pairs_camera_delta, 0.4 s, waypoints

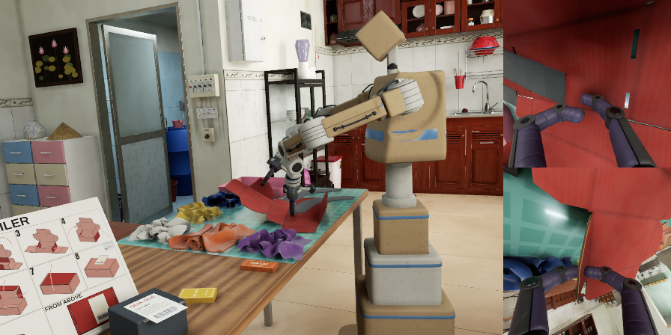R 41 82 1933, -57 79 -24, 11 -22 -97, 0, tips 0 -14 130, 0 3 130. L 164 182 1764, 5 84 54, -18 54 -83, 0, tips 0 -2 145, 0 -12 108. Base. Camera 1287, -7 -98 -16

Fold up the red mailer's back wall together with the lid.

R: position x=+46 y=-39 z=-13 rotation rx=+9.4 ry=-10.0 rz=+10.9 thumb thumb_x=+0 thumb_y=+6 thumb_z=-4 index index_x=+0 index_y=-13 index_z=-9 | L: position x=+1 y=+9 z=+0 rotation rx=-0.7 ry=-0.1 rz=+0.1 grip=+19 thumb thumb_x=+0 thumb_y=+27 thumb_z=+8 index index_x=+0 index_y=+0 index_z=+0 | base forward=+0 left=+0 turn_left=+0.0
